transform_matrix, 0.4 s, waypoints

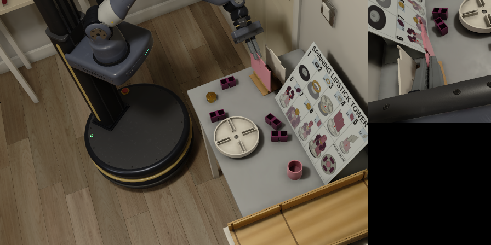R 655 186 173, 64 -43 -63, -56 -83 0, 3. Base. Camera 1237 -880 1636, -39 39 -83, 85 51 -15
matrix: 0.526 -0.560 0.640 0.655 -0.354 -0.828 -0.434 0.186 0.773 0.002 -0.634 0.173; gripper: 0.003
base: 0.000 0.000 0.000

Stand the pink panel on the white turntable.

matrix: 0.518 -0.559 0.647 0.668 -0.355 -0.829 -0.432 0.088 0.779 -0.006 -0.628 0.203; gripper: 0.000
